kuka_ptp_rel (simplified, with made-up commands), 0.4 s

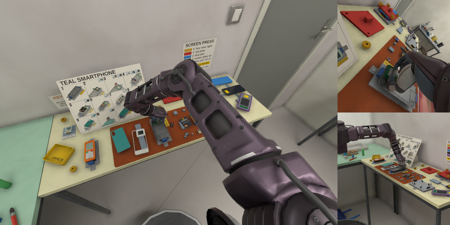R joints 92 6 -136 66 92 -81 149, 548 -132 29, 0 0 -100, 1 -100 0, 10, tips 15 23 91, 15 54 91, 5 37 57, -8 35 50, -18 34 46. Torso joints 614. Base. Head -20 49. Camera 125 -28 581, 62 -23 -75, -34 -94 0

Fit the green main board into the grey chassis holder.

PTP_REL {A1 -0.51, A2 -0.08, A3 -0.03, A4 -0.35, A5 -0.25, A6 0.21, A7 0.07}
GRIP(6.2)
